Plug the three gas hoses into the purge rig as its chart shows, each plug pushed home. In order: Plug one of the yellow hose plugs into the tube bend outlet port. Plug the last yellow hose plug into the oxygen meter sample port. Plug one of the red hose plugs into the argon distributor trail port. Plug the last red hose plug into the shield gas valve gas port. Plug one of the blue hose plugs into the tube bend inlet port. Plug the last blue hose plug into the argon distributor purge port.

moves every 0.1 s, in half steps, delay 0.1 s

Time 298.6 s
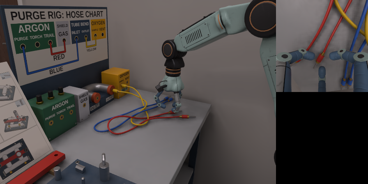C522 R534605455500600500467500594038t500473632i523514632m477514633e583509391

hold
R501502502499500498500
R501506504497500497500
R500510506497500497500
R501512504497500497500
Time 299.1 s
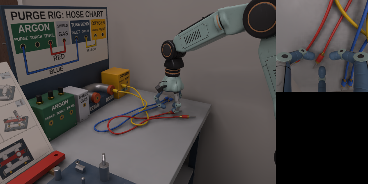C522 R534606456502600498467502594038t500473632i523514632m477514633e582510393

R501510504497500497500
R501510504496500498500
R500512503
R501512502499500498500
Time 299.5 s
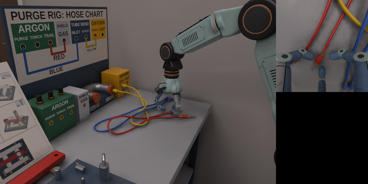C522 R534608456503600496467505594038t500473632i523514632m477514633e581511395

R500510500
R500510500
R500512500
R500512500
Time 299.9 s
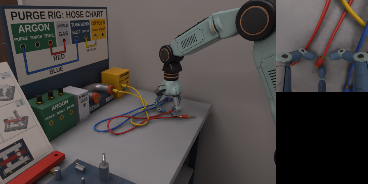C522 R534611456504600496467505594038t500473632i523514632m477514633e580511396

R500510500
R500500500i500500501
R500498500t500500501
hold
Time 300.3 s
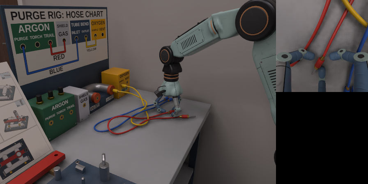C522 R534611456504600496467505594038t500473632i523513632m477513633e580511396

Ri500500501
hold
hold
Rt500505500i496498501m504497500
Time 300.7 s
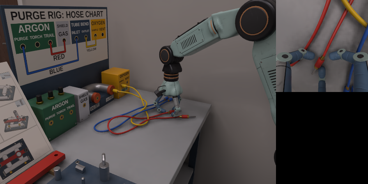C522 R534611456504600496467505594038t500473633i523513632m477513633e580511396

R500502503i496498500
R500502503501500502500t500505500i496497500m505497500
R500504503503500503500t500503500i496497500m505498500
R501504502504500505500t500503500i496498500m505498500
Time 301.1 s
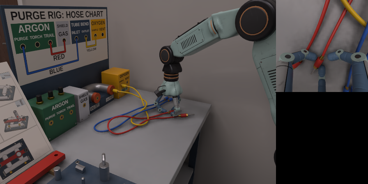C522 R534611457503600497467504594028t500478633i519511632m481511633e580511396

R500504500505500503500t500503499i496498500m505498500
Rt500504499i496498500m504497500
R500504500501500502500t500499500i496498500m504497500
Ri496498500m500499500
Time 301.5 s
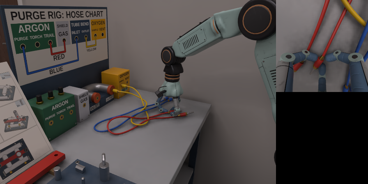C522 R534611457501600499467501594020t500481633i515508632m486509633e581511395

Ri496498500
Ri496498500
R500504500i496498500
Ri496498500
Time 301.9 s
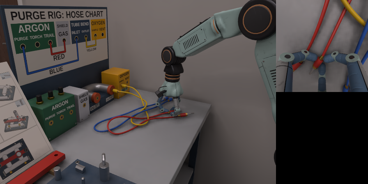C522 R534611457500600499467501594017t500479632i510506632m486508632e581511395

Ri496498500
Rt500506498i494497496m507496496
Rt500515492i485491486m517490487
Rt500522485i478487475m525486476
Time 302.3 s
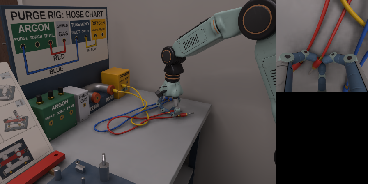C522 R534612457500600499467501594012t500480632i507505632m489507631e581511395

Rt500522484i478486475m522486478
Rt500522485i479486477m520487480
hold
Ri478485477m521486479
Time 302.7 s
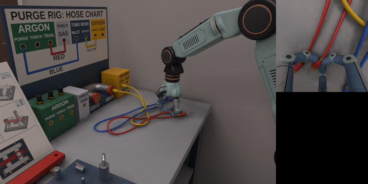C522 R534612457501600499467501594006t500483632i505505630m493506629e581511395

Rt500522484i478485476
hold
hold
hold
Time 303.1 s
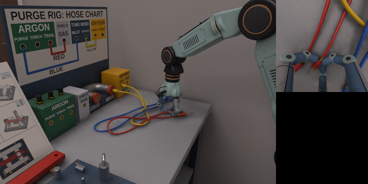C522 R534612457501600499467501594006t500483632i504505630m493506630e581511395

R500490500
R498472501i477485475m522485477
R496444498500498500500
R492422494500490500500
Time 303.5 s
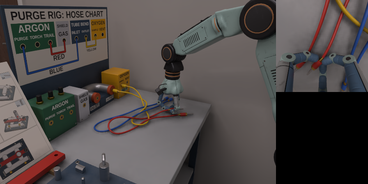C522 R534607457501600499467501594006t500483632i504505630m493507630e582510394

R473420481500472500500
R455434468500454500500
R445454463500444500500
R444472461502440499500
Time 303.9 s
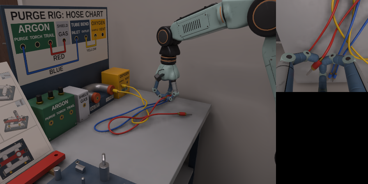C522 R525591451501600500439500579006t500483632i504505631m493506630e584508389

R447482461502440499500
R449488462500440497500
R447492461502438499500
R447496461503438497500
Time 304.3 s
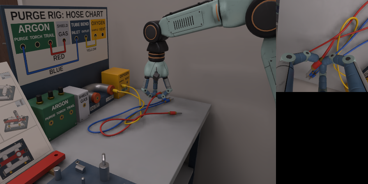C522 R515588443502600502413501549006t500483632i504505631m493506630e581509389

R451498460504438499500
R452498462503440500500
R452498462503440500500
R451500463504440502500
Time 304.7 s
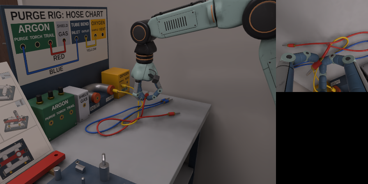C522 R504587435501600506400501505006t500483632i504505631m493506630e578510388

R449502462505440503500
R451502460505440503500
R451504460503440503500
R449508462503440503500
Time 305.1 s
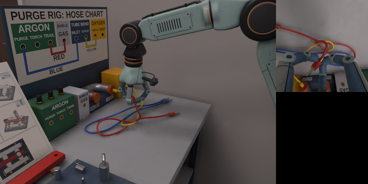C522 R493588427496599510409500459006t500483632i504505631m493506630e575511386

R447512458504440505500
R443516454504440505500
R439526452502442506500
R430536451504444507500
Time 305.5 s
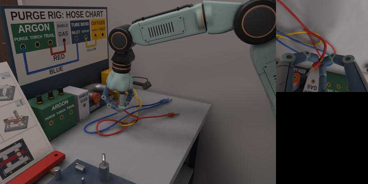C522 R481591417489599509436500423006t500483632i504505631m493506630e571513385

R425540461504454507500
R420540473502464509500
R424530496502478509500
R435518516502492509500
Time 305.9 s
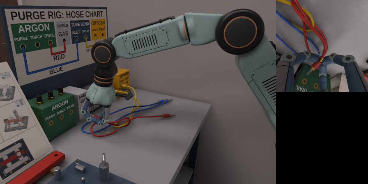C522 R464599410481598507464500407006t500483632i504505631m493506630e561519385

R456510519
R473506515501500504500
R488502507
R496500501
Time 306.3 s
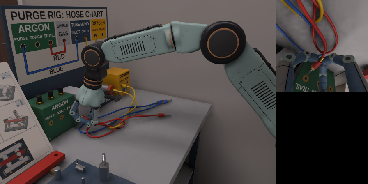C522 R455601413478597508466500406006t500483632i504505631m493506630e553525387

hold
hold
hold
R498496501
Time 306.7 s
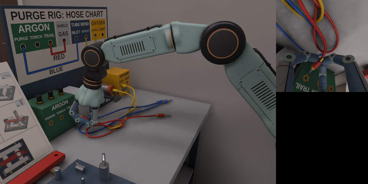C522 R455601413478597508466500406006t500483632i504505631m493506630e553525388

R494492502
R491494502
R488498502
R488498502
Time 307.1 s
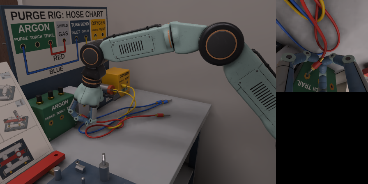C522 R454600414478597508466500406006t500483632i504505631m493506630e552526388

R490500501
R490502501
R488504502
R488504502
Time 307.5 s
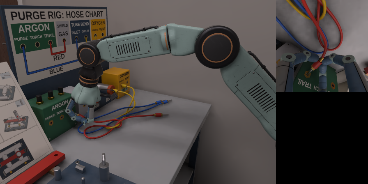C522 R451600414478597508466500406006t500483632i504505631m493506630e549529388

R488502502
hold
hold
Rt500523483i477484474
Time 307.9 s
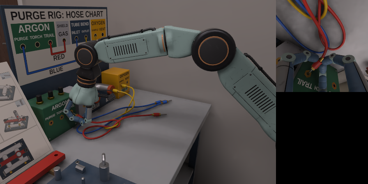C522 R450601414478597508466500406006t500483632i504505631m493506630e548530388

hold
hold
R497494500501502504500
R497490500503502510500
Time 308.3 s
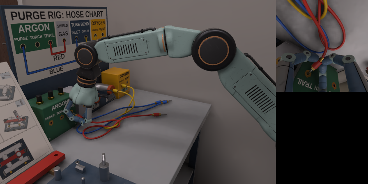C522 R450600414477597508466500406006t500483632i504505631m493506630e549529388

R496486501506502513500
R494486502507502518500
R493490504507502518500
R493492504507502518500
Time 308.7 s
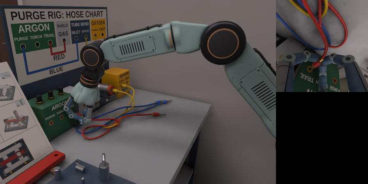C522 R449598415467594512464500407006t500483632i505505631m494506631e553525387

R490494503507500520500
R490496503507500520500
R488496505508500519500
R485496504508500519500
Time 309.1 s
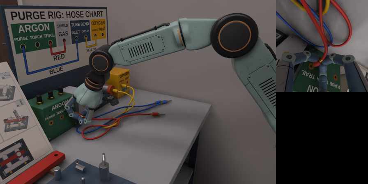C522 R448598415456588517463499407006t500483632i505505631m494507631e558521386

R484496506508500519500
R482496507508500519500
R481496508507498520500
R487498506507498520500
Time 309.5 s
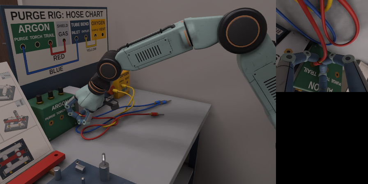C522 R447598416445581522463500407005t500483632i505504631m495506630e561518385

R485498507508500519500
R482498507508500519500
R478498511508500519500
R472498510506500516500
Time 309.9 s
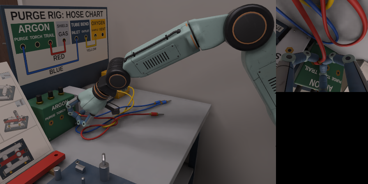C522 R445597417433570526463500407005t500483633i505504631m495507630e564516384

R477500507502498509500
R482496507
hold
hold
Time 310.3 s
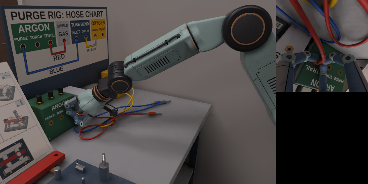C522 R444597418431568527463499407005t500483632i506504630m495507630e563517385

R484498506t500523484i476486476m520485478
R488498502501500502500t500512493i487492490m511492491
R496500501t500499500i499499500m501500500
R500500500502500499500t500498500i501501500m498501500
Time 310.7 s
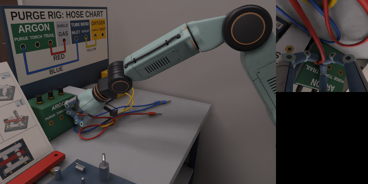C522 R444597418431568527463500407006t500482633i506504631m496507630e563517385

R504502499t500496499i503502500m496502500
R506502498t500490499i513508500m488505500
R507500496t500487499i515508501m485506501
R509496495t500494500m486505502
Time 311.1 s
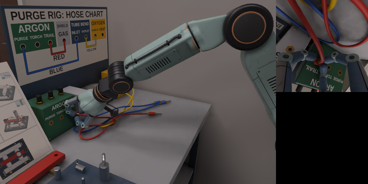C522 R445597417432568528463500407022t500475632i513508631m488510631e564516384

R509492495499502498500t500501500
R516478494497502490500m496500501
R525464495492502481500t500503500
R529460497487504472500
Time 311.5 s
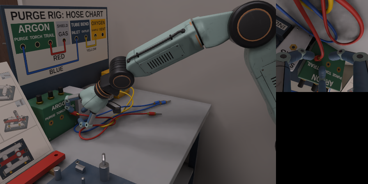C522 R448594416436572527462501408037t500473632i522513632m477513632e566515383

R527462501484506466500
R525464505483508462500
R524466506483510462500
R521472506486508470500
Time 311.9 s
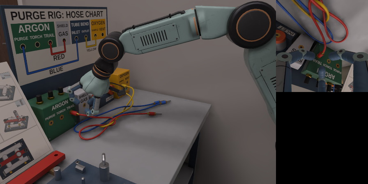C522 R454586416457588520457500410037t500474632i523513632m477513632e566515384

R515480506489504478500
R508490504495502488500
hold
hold
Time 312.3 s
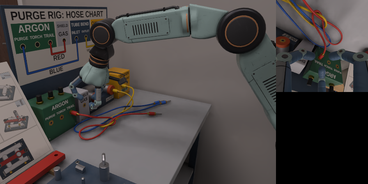C522 R457582417469594516455500411037t500474632i523513632m477513632e561518386

hold
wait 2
R511504507498508494500
R524508516494518490500
R539512527491534486500
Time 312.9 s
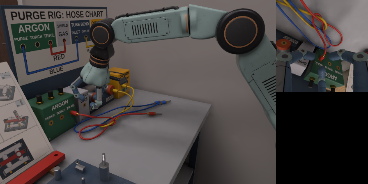C522 R459583418473595516451500413037t500474632i523513632m477513632e561519386

R551514533487548485500
R554512533488556486500
R551508533491562489500
R547504531491566492500
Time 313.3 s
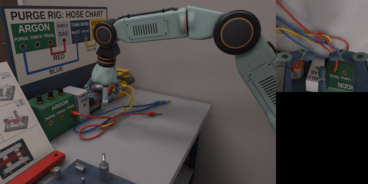C522 R470586425488598515423500436037t500474632i523513632m477513632e561519388

R544504531491566495500
R543504529495566497500
R542502528495566497500
R542502528494566500500
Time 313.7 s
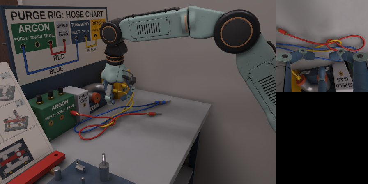C522 R480587431498599512402500482037t500474632i523513632m477513632e562519390

R542502528494564500500
R543502526494564500500
R543502529496566501500
R542504528496566501500
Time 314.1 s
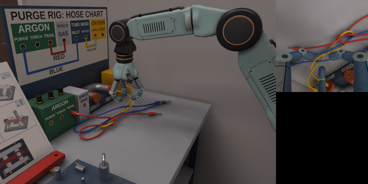C522 R490587437503600507405500531037t500474632i523513632m477513632e565518392

R543506526496566501500
R543508526495564504500
R546510527497566505500
R547516528498566504500
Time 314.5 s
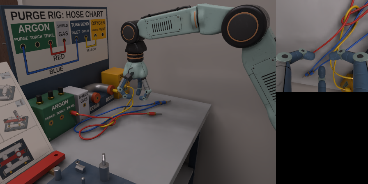C522 R500589444502600502436500577037t500474632i523513632m477513632e571515394

R547528528498564504500
R542552525498550504500
R535570520498534501500
R522562513500518500500
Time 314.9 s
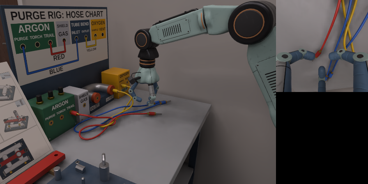C522 R509597449500600500467500594037t500474632i523513632m477513632e574514395

R511542507
R504520502
R501506502
hold
